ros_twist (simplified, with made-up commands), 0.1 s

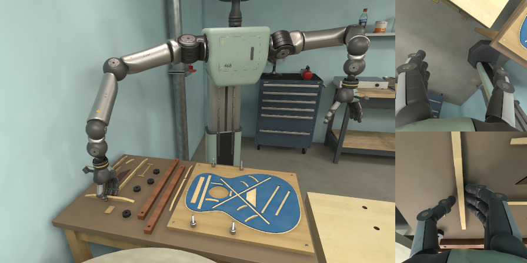R 364 -652 21, 0 0 -100, -93 37 0, 19, tips 0 -19 145, 23 17 146, 0 18 147, -23 18 146. L 371 413 276, -1 1 -100, 0 -100 -1, 126, tips 0 76 145, 23 -74 147, 0 -74 147, -23 -74 147. Base. Camera 1226 -391 670, -90 15 -41, 17 98 -3

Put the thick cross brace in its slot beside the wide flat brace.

right_twist: {linear: {x: 0.000, y: 0.000, z: 0.000}, angular: {x: 0.00, y: 0.00, z: 0.00}}
right_gripper: {position: 0.016}
right_thumb: {thumb_x: 0.000, thumb_y: 0.034, thumb_z: -0.001}
right_index: {index_x: 0.000, index_y: -0.034, index_z: -0.001}
right_middle: {middle_x: 0.000, middle_y: -0.035, middle_z: 0.000}
right_ring: {ring_x: 0.000, ring_y: -0.033, ring_z: -0.001}
left_twist: {linear: {x: 0.000, y: 0.000, z: 0.000}, angular: {x: 0.00, y: 0.00, z: 0.00}}
left_gripper: {position: 0.126}
left_thumb: {thumb_x: 0.000, thumb_y: 0.000, thumb_z: 0.000}
left_index: {index_x: 0.000, index_y: 0.000, index_z: 0.000}
left_middle: {middle_x: 0.000, middle_y: 0.000, middle_z: 0.000}
left_ring: {ring_x: 0.000, ring_y: 0.000, ring_z: 0.000}
cmd_vel: {linear: {x: 0.000, y: 0.000}, angular: {z: 0.00}}
